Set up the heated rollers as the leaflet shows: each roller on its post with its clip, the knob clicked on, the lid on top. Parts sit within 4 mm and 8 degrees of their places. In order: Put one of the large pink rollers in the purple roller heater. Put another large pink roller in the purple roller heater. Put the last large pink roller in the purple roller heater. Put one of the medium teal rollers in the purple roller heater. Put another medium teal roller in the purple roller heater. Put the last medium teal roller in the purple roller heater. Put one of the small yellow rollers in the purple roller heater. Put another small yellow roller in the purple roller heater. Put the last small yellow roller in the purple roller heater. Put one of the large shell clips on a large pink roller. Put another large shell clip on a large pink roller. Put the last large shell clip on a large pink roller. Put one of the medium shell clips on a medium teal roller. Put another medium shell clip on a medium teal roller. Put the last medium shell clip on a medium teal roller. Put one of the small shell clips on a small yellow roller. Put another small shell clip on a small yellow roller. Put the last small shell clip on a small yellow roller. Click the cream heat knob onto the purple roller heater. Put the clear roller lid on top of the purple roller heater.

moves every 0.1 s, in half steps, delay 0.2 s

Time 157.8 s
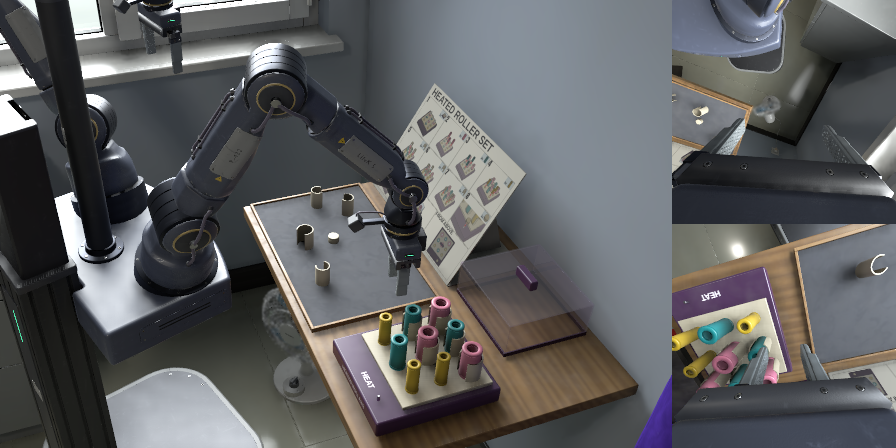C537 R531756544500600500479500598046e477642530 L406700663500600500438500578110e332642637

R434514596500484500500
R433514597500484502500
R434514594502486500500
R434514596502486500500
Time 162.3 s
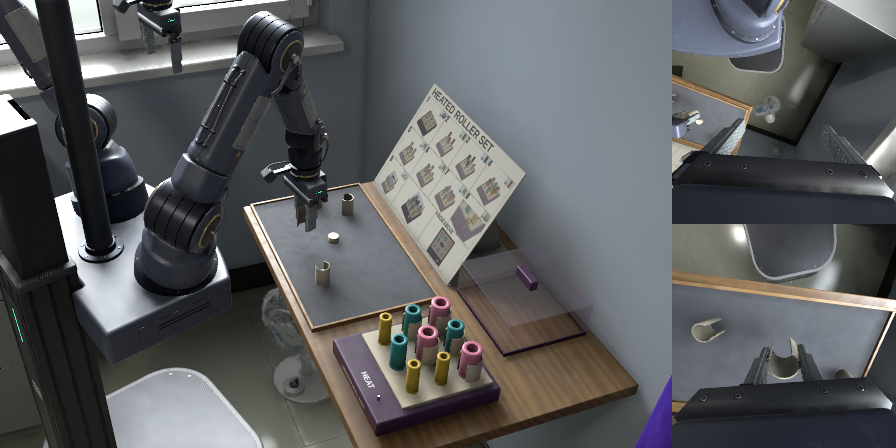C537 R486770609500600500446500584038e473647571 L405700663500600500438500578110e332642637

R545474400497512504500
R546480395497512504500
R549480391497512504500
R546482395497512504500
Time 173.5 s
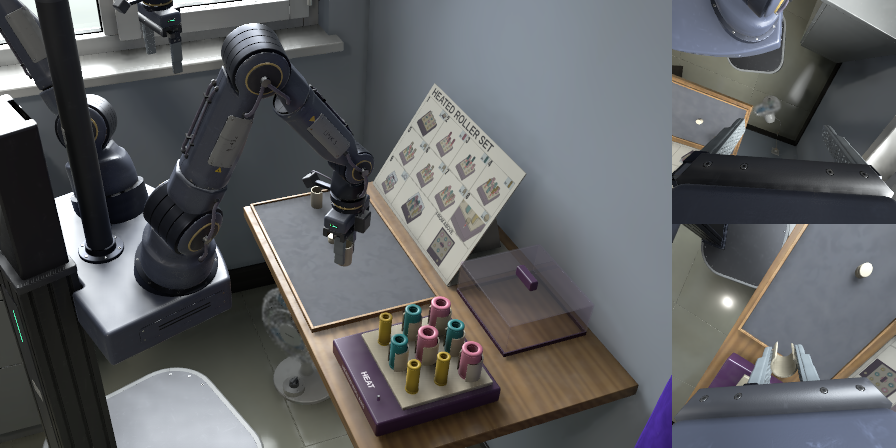C537 R509758562497600502543500590031e469638535 L406700663500600500438500578110e332642637

R558488417501462504500
R556488417499460504500
R556488419499462504500
R556486419499462504500
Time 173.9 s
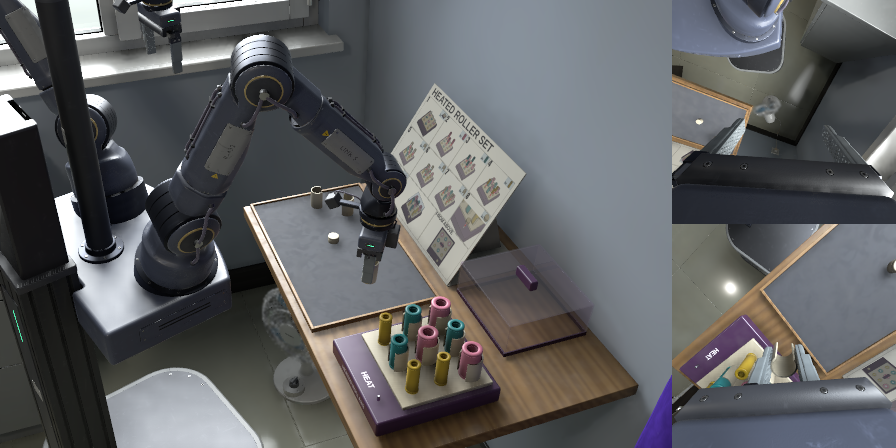C537 R520755545493600502518500598031e473640530 L406700663500600500438500578110e332642637

R556488415499462504500
R556488417499462504500
R556488417499462504500
R558486415499462504500
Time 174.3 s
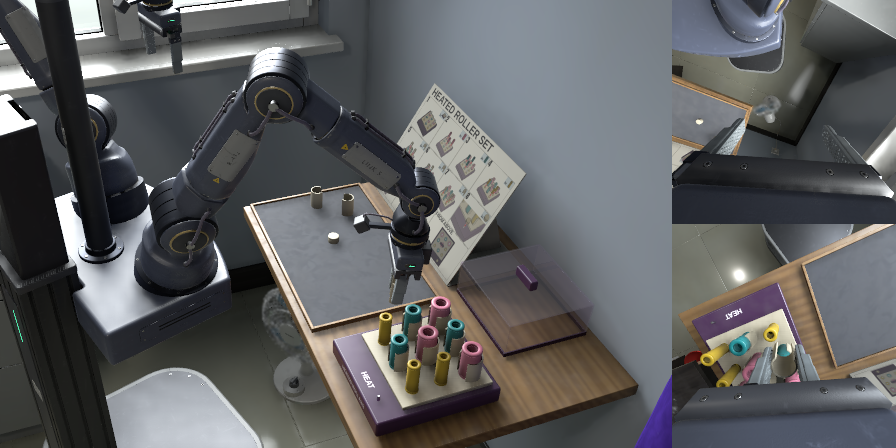C537 R532753529489599499491500600031e479644527 L406700663500600500438500578110e332642637

R556490419498462502500
R556496419498462502500
R545510433498468502500
R534522447498476502500
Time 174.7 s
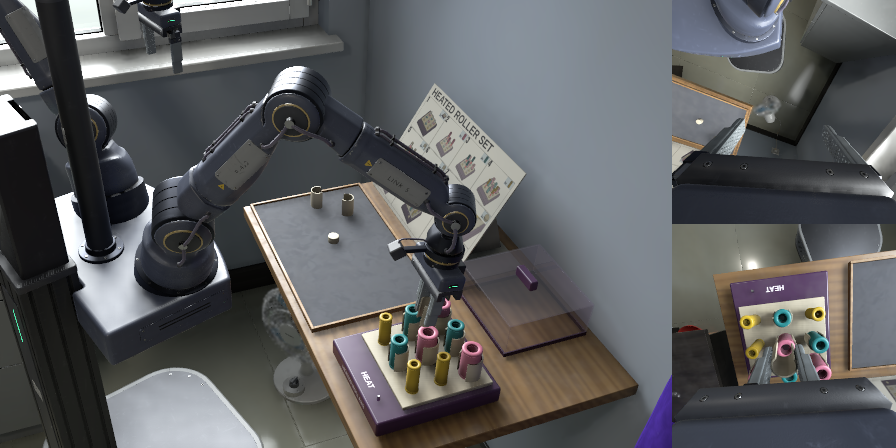C537 R544751511487599496464499593031e487650524 L406700663500600500438500578110e332642637

R518522471498486502500
R506516489
R500508498
hold
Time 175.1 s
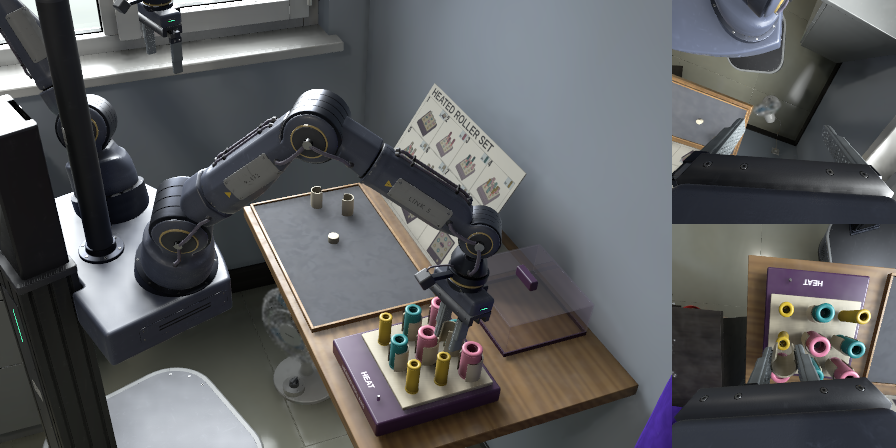C537 R552754500486599492448500586031e494658521 L406700663500600500438500578110e332642637

hold
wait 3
R496496501
hold
hold
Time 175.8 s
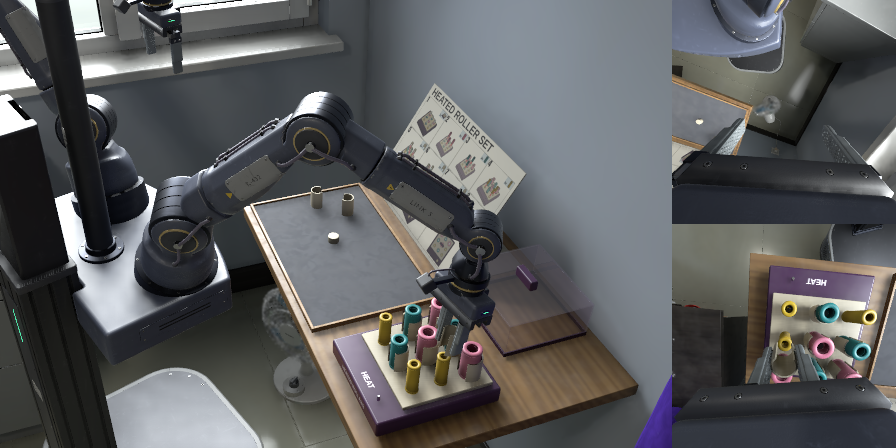C537 R552755500486599492448500586031e494658521 L406700663500600500438500578110e332642637

hold
R496506499
R496514499500502500500
R494518499
R494516499500502498500
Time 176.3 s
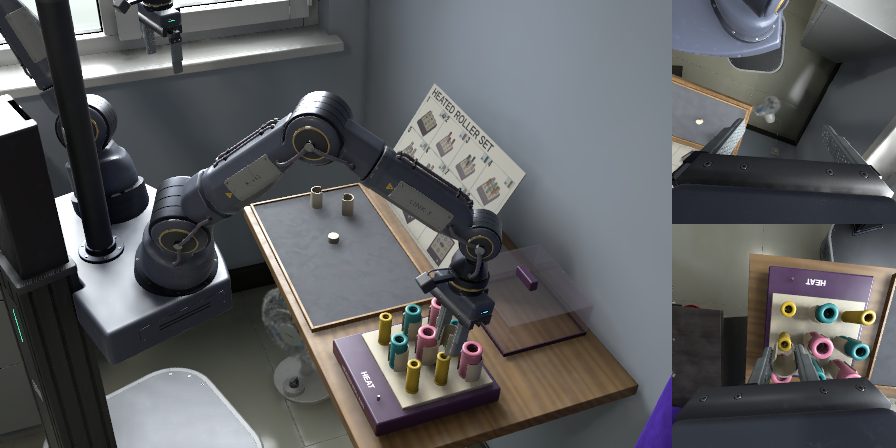C537 R552756500486599492448500586031e494658521 L406700663500600500438500578110e332642637

R494518499503500492500
R494520499509500485500
R496530497512500482500
R496540497512500482500
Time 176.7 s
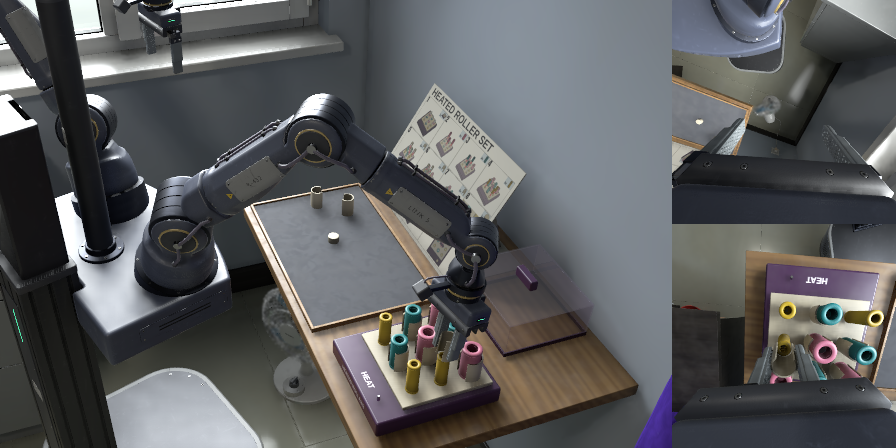C537 R551760500488599493449500586031e495659521 L406700663500600500438500578110e332642637

R496556499506500487500
R498562500
R498550502
R498526500
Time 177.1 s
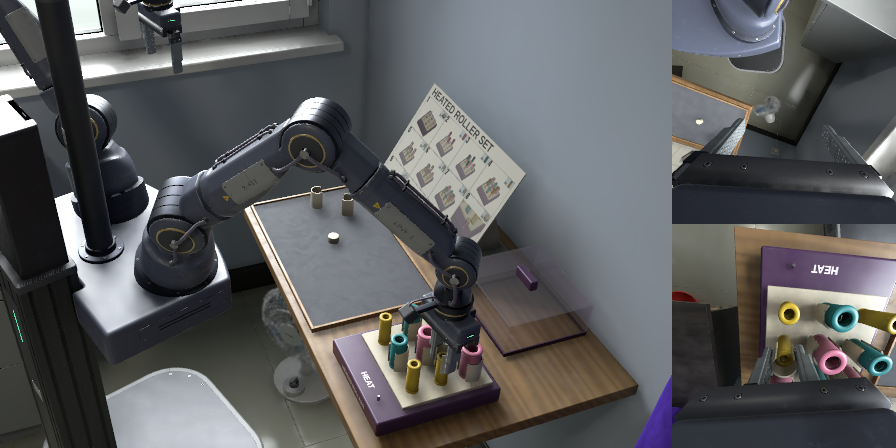C537 R551768500499600500449500586031e494659517 L406700663500600500438500578110e332642637

R498508500
hold
hold
R498500500500500500510
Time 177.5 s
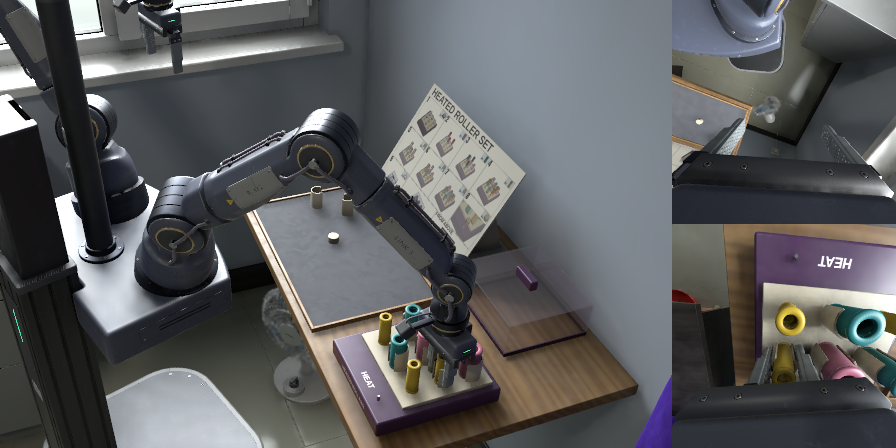C537 R551776500500600500449500586031e496663516 L406700663500600500438500578110e332642637

R498500500500500500508
hold
hold
hold
hold
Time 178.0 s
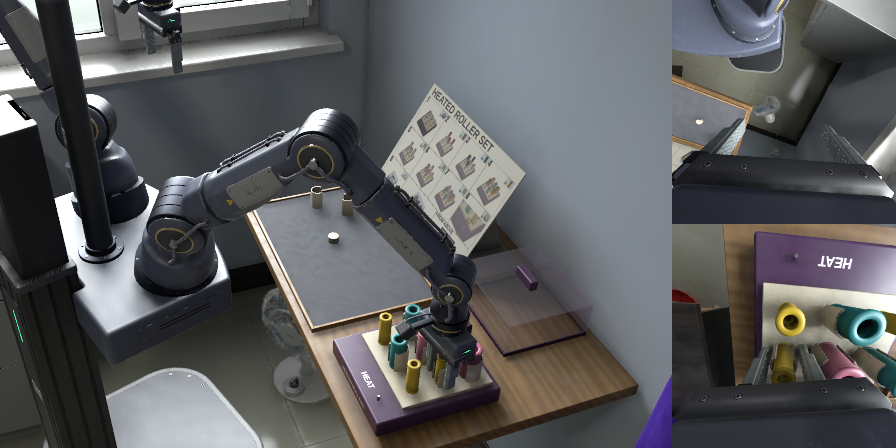C537 R551776500500600500449500586040e497663516 L406700663500600500438500578110e332642637

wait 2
R498470500
R498442500
R498418502
R497414506
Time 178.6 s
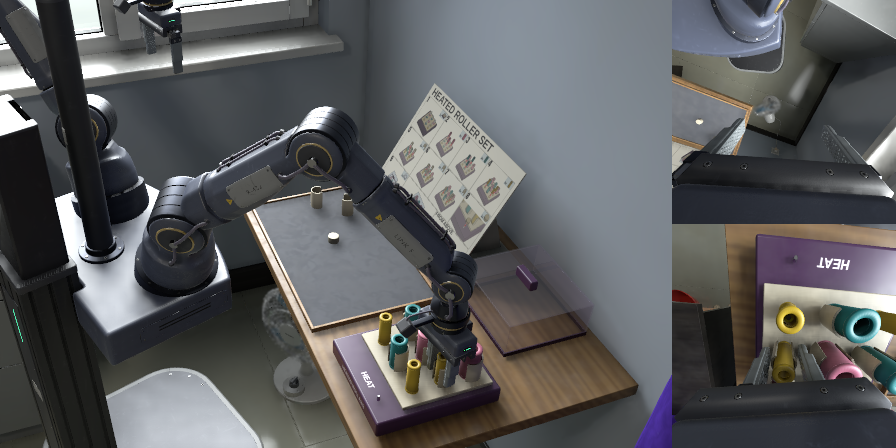C537 R551772500500600500449500586039e496662516 L406700663500600500438500578110e332642637

R492426523500502500500
R485448546500504500500
R476474577500508500500
R470490596500510500500
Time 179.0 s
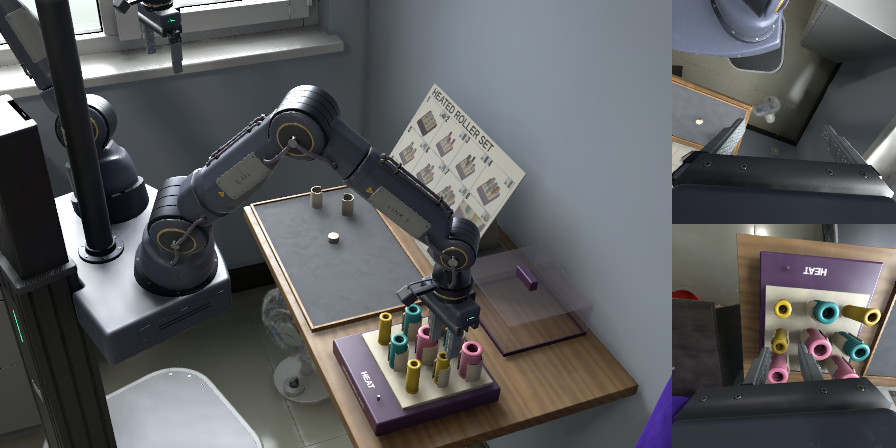C537 R551758502500600500450500586039e489654518 L406700663500600500438500578110e332642637

R466500608502510502500
R467502610502510500503
R468506608500510500500
R468506608500510500500
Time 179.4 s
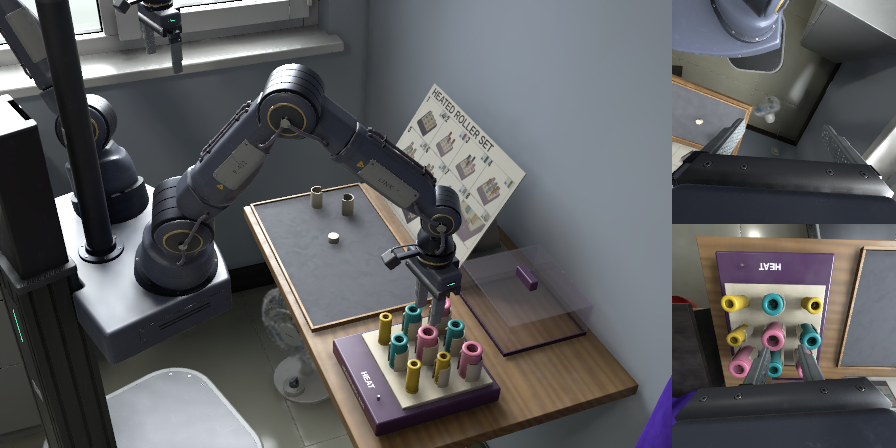C537 R544755523500600500456500590039e484648524 L406700663500600500438500578110e332642637

R467506610500512500500
R467506610500512500500
R466506610502510500500
R466504608502510500500
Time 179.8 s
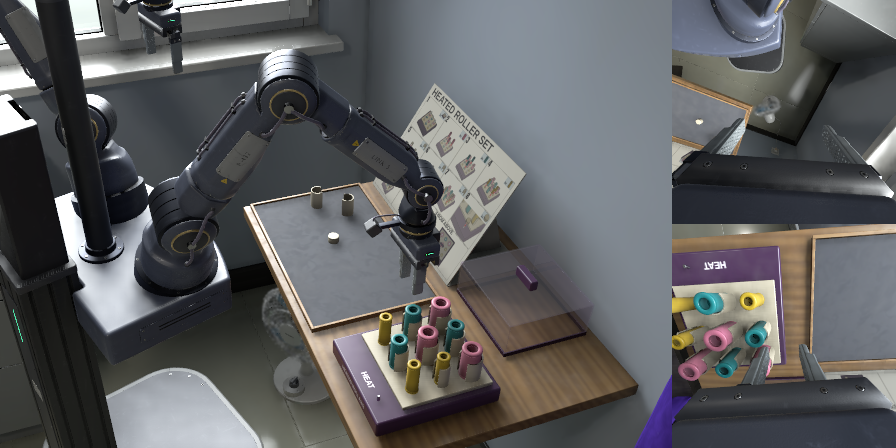C537 R538757545500600499463501593042e482645531 L406700663500600500438500578110e332642637

R468504608502510500500
R467506610500510500500
R468506606500510500500
R466506608500510500500
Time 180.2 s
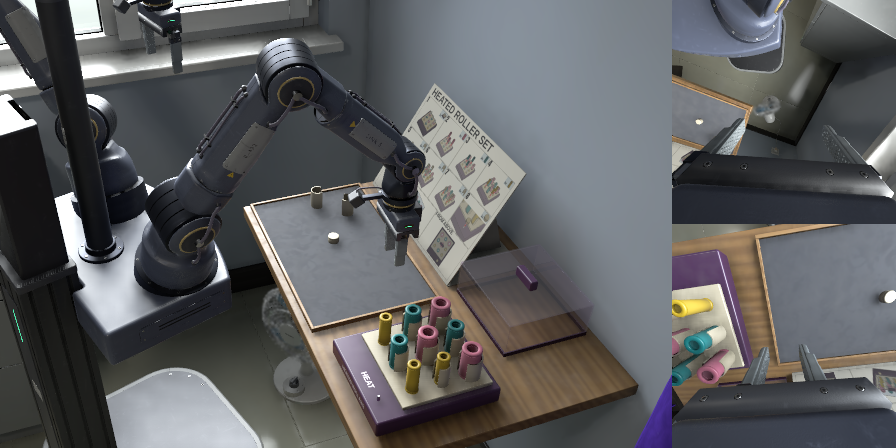C537 R533758565500600500469500595042e482645540 L406700663500600500438500578110e332642637

R466506608502512500500
R468504608502512500503
R468504606502510500500
R468506608500510500500
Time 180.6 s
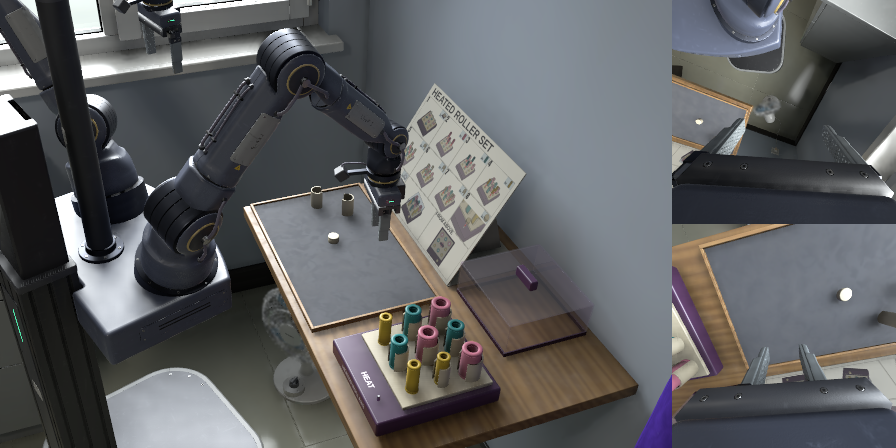C537 R525760590500600500478500597042e482646552 L406700663500600500438500578110e332642637

R468506606500510500500
R467506610500510498500
R468506606502510498500
R468508606502510500500
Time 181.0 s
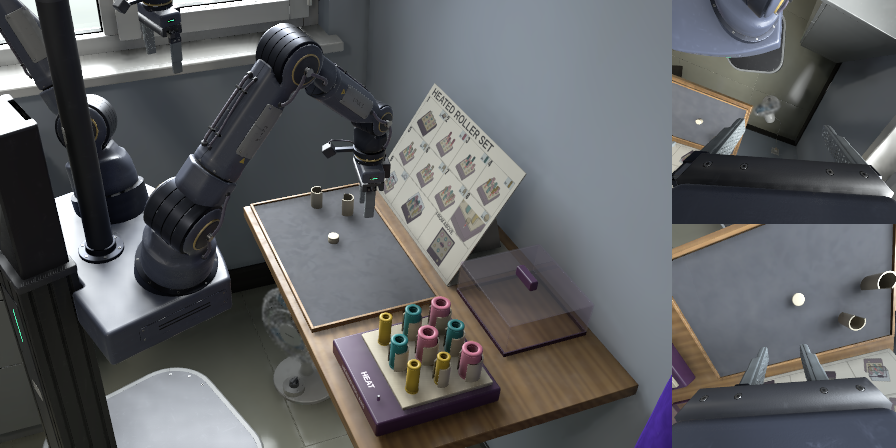C537 R519761612500600499485501599045e481650566 L406700663500600500438500578110e332642637

R471516602500510500500
R472526595500510500500
R478538573502508500500
R482546554
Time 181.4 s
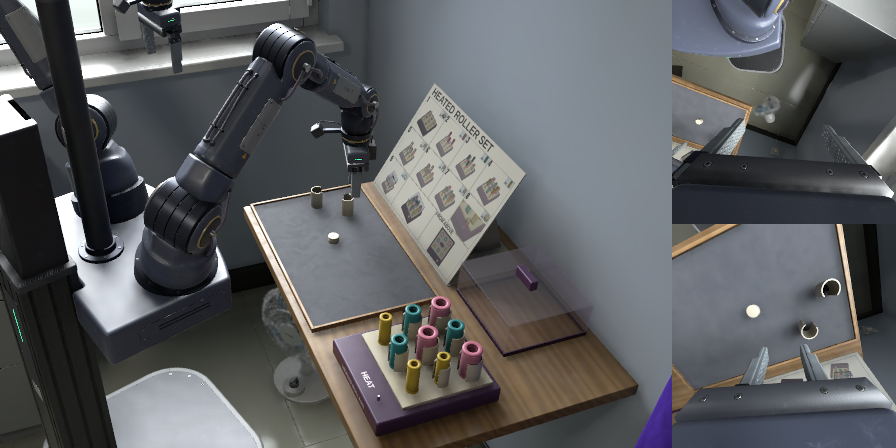C537 R513764634500600499492501600045e478656581 L406700663500600500438500578110e332642637

R491538527502502498500
R496524509
R500510498
R501504496500500500500
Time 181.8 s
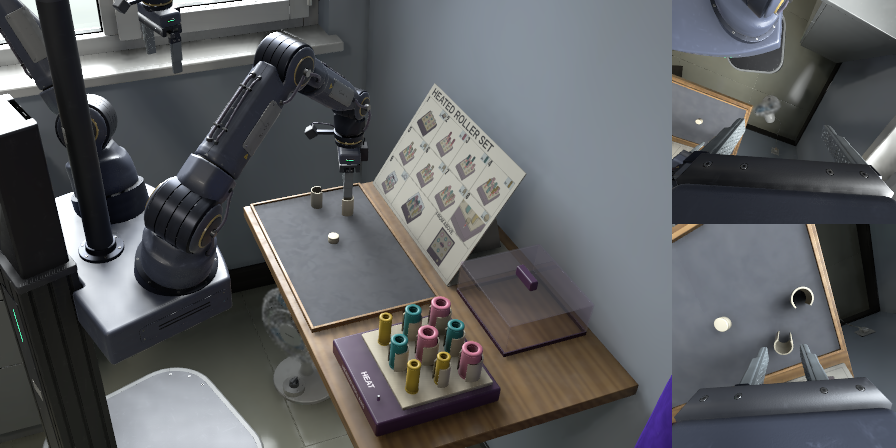C537 R510772644500600500495500600045e477664591 L406700663500600500438500578110e332642637

hold
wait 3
R501498496
hold
R501498496
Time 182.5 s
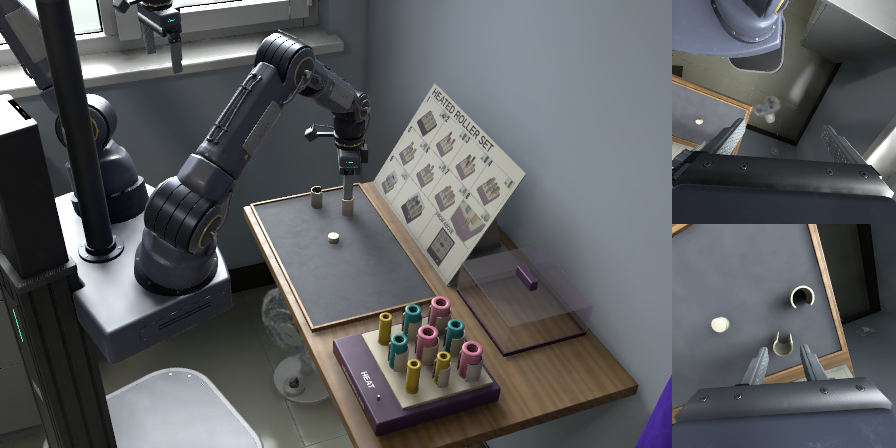C537 R510773644500600500495500600045e477665592 L405700663500600500438500578110e332642637

hold
hold
R500520498
R500542498
R501554496
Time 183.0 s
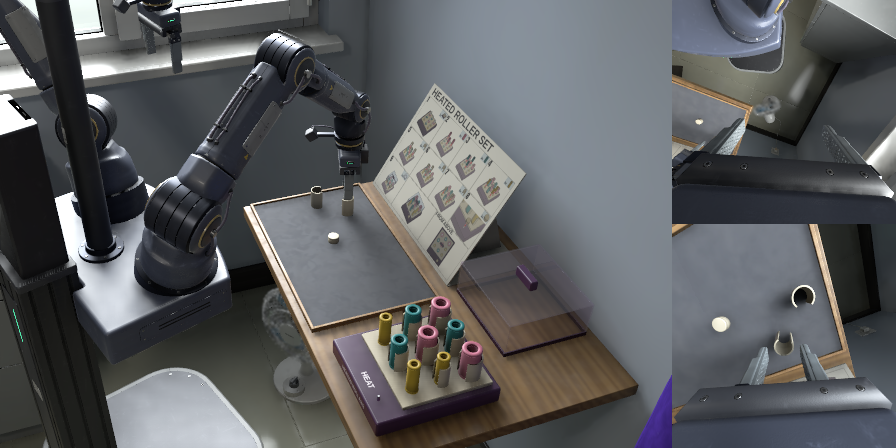C537 R510773643500600500495500600045e477665592 L405700663500600500438500578110e332642637

R498550498
R498534498
R498518498500500500478
R500508498
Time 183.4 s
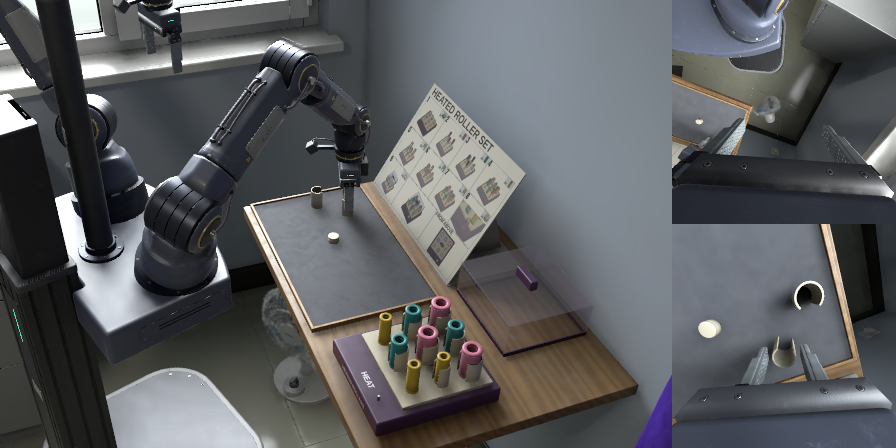C537 R510783643500600500495500600045e479671595 L406700663500600500438500578110e332642637

hold
R500500498
hold
hold
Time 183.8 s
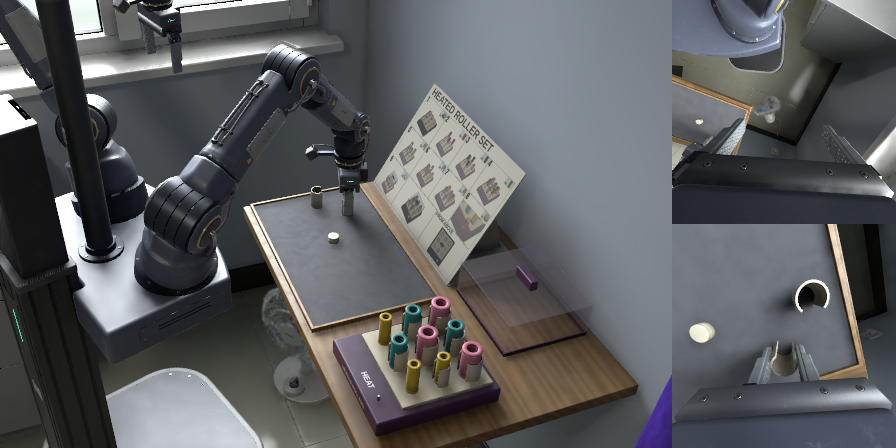C537 R510786643500600499495501600031e480673596 L405700663500600500438500578110e332642637

hold
R498498498502500500490
hold
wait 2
R500472498
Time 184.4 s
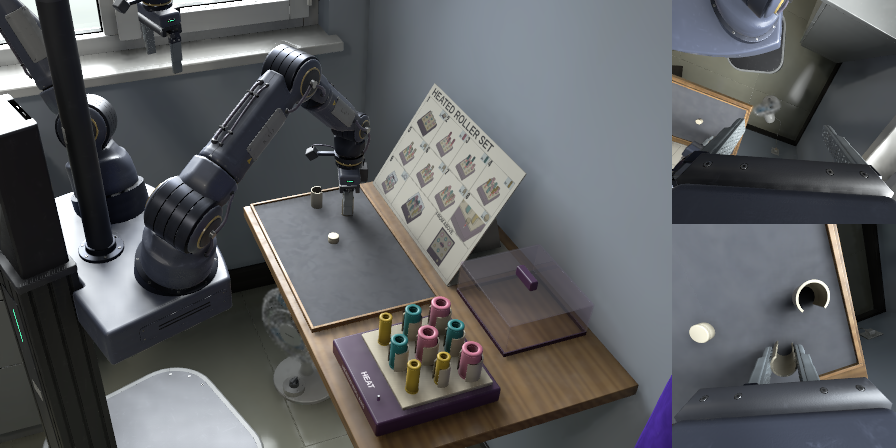C537 R510785643500600500495500600031e480672595 L405700663500600500438500578110e332642637

R500444498
R501424496
R500422488
R505428464500496502500
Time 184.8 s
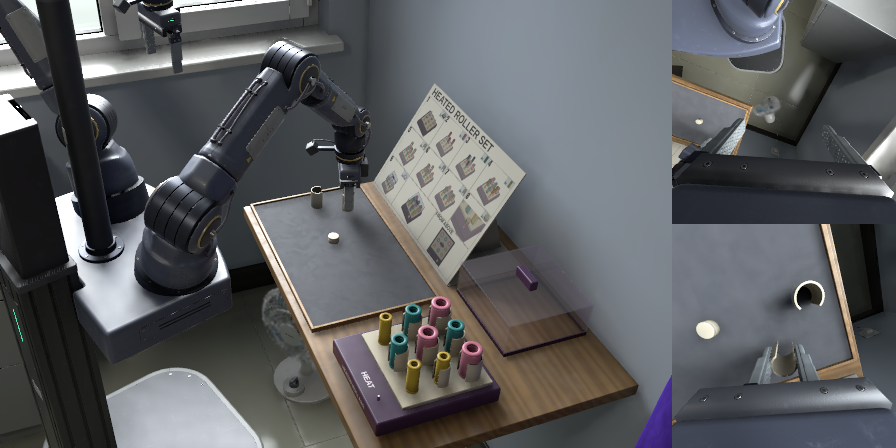C537 R510780643500600500495500600031e479669594 L406700663500600500438500578110e332642637

R508444432500492502500
R513462407499488504500
R514474393499486504500
R515480387497486506500
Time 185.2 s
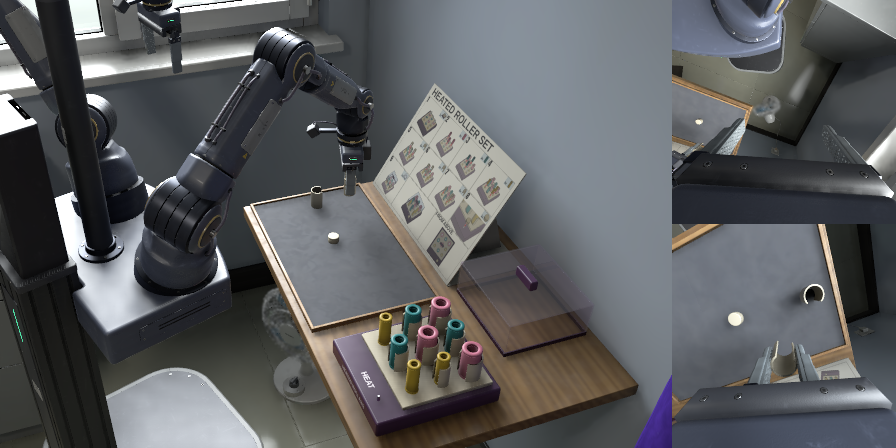C537 R511766637499600501493499600031e478659585 L405700663500600500438500578110e332642637

R514482389497486504500
R515482387499486504500
R515484387499486504500
R517484387497486506500
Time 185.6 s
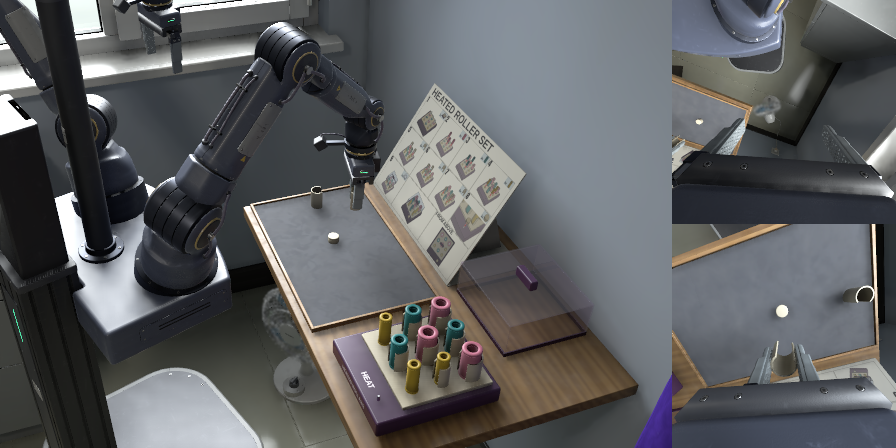C537 R514762614496600499483500598031e480651569 L406700663500600500438500578110e332642637

R515482385497486506500
R515482387497486504500
R515482387499488504500
R514484389499488504500
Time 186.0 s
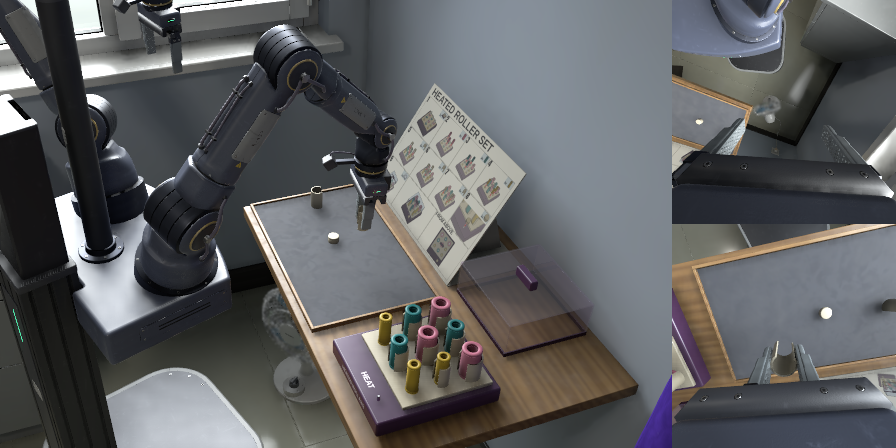C537 R518758592493600498473500596031e480646554 L406700663500600500438500578110e332642637

R514484389497486504500
R514482389497486504500
R515482387497486506500
R515482387497486504500
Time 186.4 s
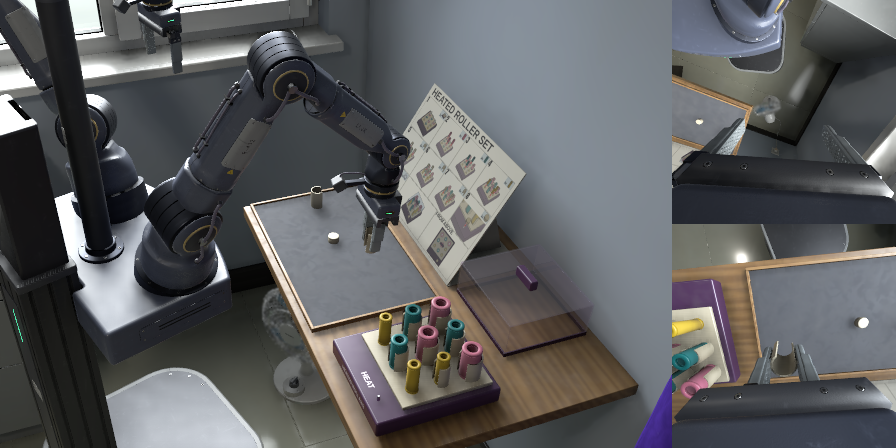C537 R521755569491600497464499593031e478643540 L406700663500600500438500578110e332642637

R514484389497486504500
R515484387497486504500
R514490391497486504500
R511506408498488502500
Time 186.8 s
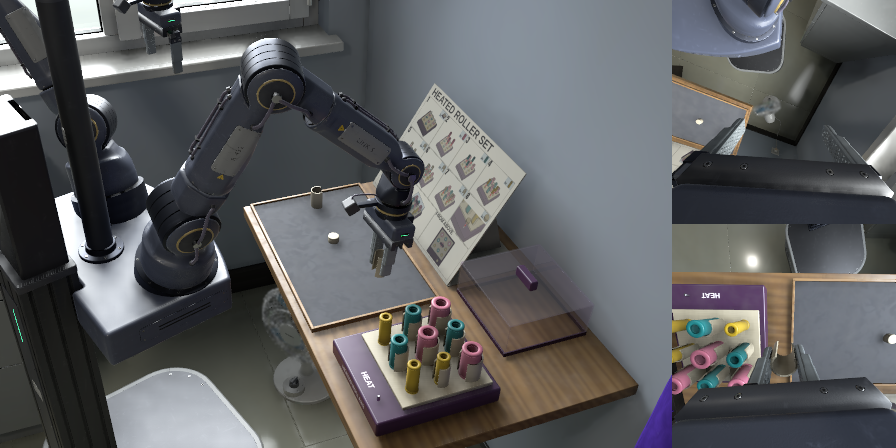C537 R524752546488599495455499589031e476641531 L406700663500600500438500578110e332642637

R509520430498492502500
R505524460
R501518484498498500500
R498508498
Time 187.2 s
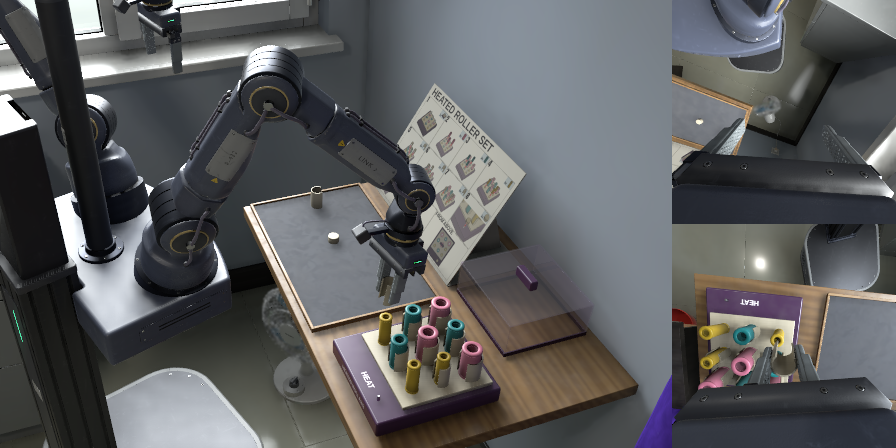C537 R527753527487599493448499585031e476643527 L406700663500600500438500578110e332642637

hold
hold
hold
hold
hold
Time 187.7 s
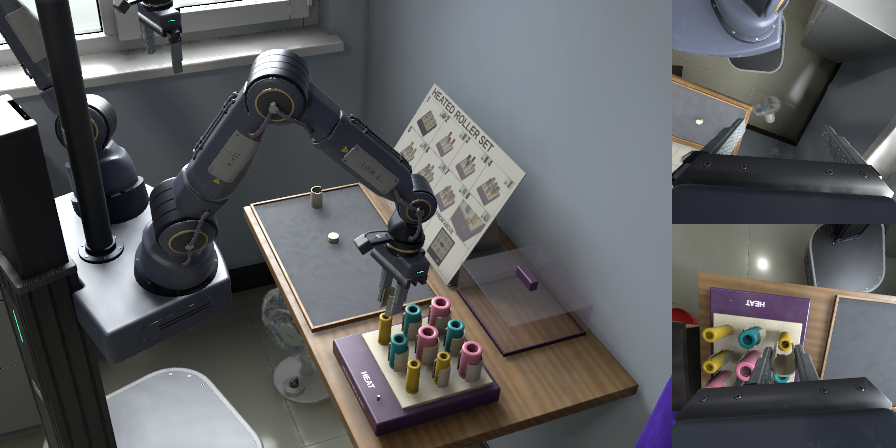C537 R527755525487599492447500585031e478644527 L406700663500600500438500578110e332642637

R496500501
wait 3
R500506500
R498512500500498502500
R498518498
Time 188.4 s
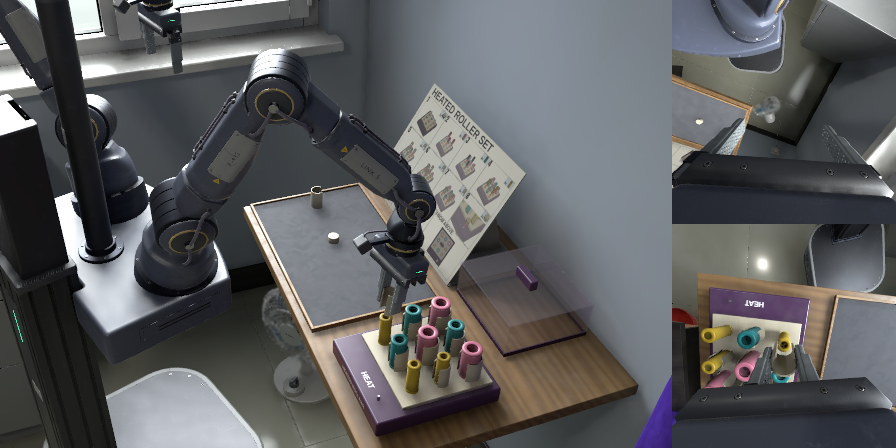C537 R527755525487599492447500585031e478644527 L406700663500600500438500578110e332642637

R496516497
R496518497505500493500
R496522499509500485500
R496532497512500480500
